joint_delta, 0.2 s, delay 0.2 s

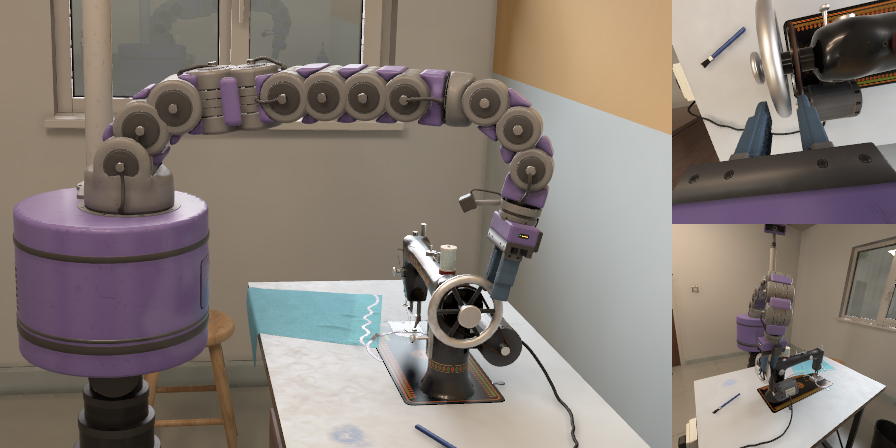R joints 8 27 8 2 -7 33 -23, 646 -238 975, -22 1 -98, 0 100 1, 32. Torso joints 165. Base. Camera 110 -1795 1495, 16 96 -25, 99 -16 3

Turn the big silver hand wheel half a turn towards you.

R499499501503500497500500 B500500500
